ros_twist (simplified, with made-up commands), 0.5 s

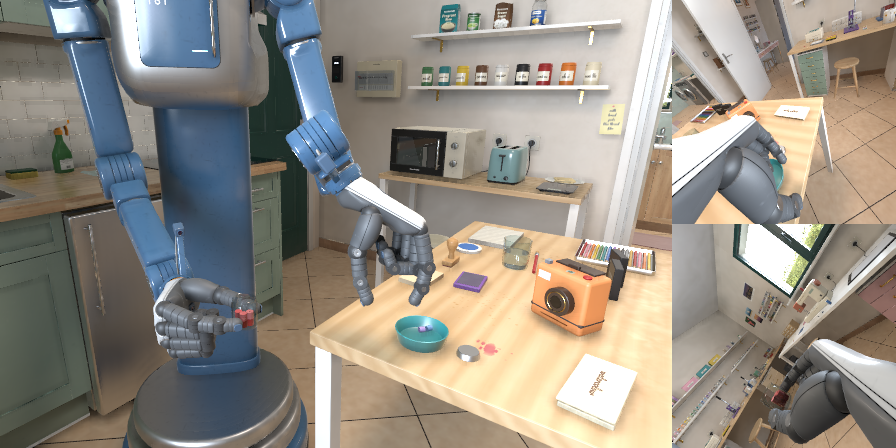R 673 141 912, 49 87 4, 87 -49 0, 17, tips 22 40 177, 22 93 178, 9 64 89, -14 61 79, -31 59 72. L 671 385 932, 22 -5 -97, -8 -100 3, 36, tips 22 -27 176, 21 -106 178, 9 -62 105, -14 -57 94, -31 -55 84. Camera 1284 185 1239, -95 16 -28, 16 99 1

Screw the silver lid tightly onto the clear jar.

right_twist: {linear: {x: 0.000, y: 0.000, z: 0.000}, angular: {x: 0.00, y: 0.00, z: 0.00}}
right_gripper: {position: 0.001}
right_thumb: {thumb_x: 0.000, thumb_y: 0.000, thumb_z: 0.000}
right_index: {index_x: 0.000, index_y: 0.000, index_z: 0.000}
right_middle: {middle_x: 0.000, middle_y: 0.000, middle_z: 0.000}
right_ring: {ring_x: 0.000, ring_y: 0.000, ring_z: 0.000}
right_little: {little_x: 0.000, little_y: 0.000, little_z: 0.000}
left_twist: {linear: {x: 0.000, y: 0.186, z: -0.106}, angular: {x: 0.01, y: 0.28, z: 0.40}}
left_gripper: {position: 0.036}
left_thumb: {thumb_x: 0.000, thumb_y: 0.000, thumb_z: 0.000}
left_index: {index_x: 0.000, index_y: 0.000, index_z: 0.000}
left_middle: {middle_x: 0.000, middle_y: 0.000, middle_z: 0.000}
left_ring: {ring_x: 0.000, ring_y: 0.000, ring_z: 0.000}
left_little: {little_x: 0.000, little_y: 0.000, little_z: 0.000}
